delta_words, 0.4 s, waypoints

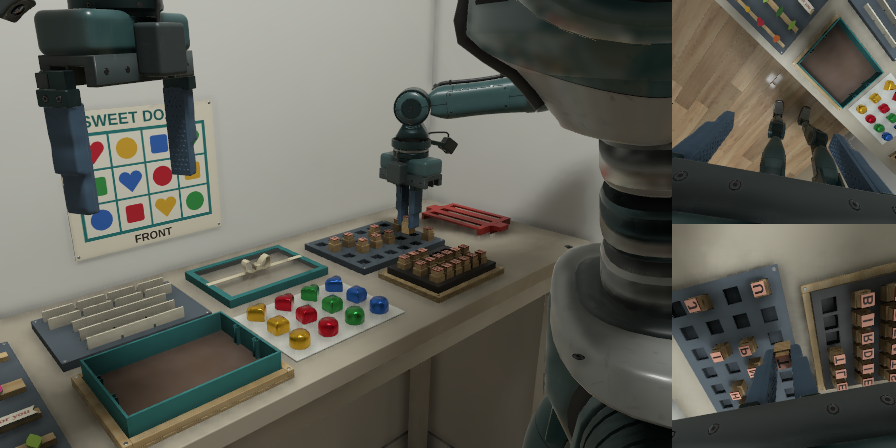R 130 327 997, -1 100 0, 65 1 -76, 17. L -156 103 431, 0 100 0, 34 0 94, 110. Base. Camera 398, 0 32 95, 100 1 0

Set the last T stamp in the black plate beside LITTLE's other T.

R right 30 up 2 near 54 tipaway 0 close 17 L right 0 B500500500
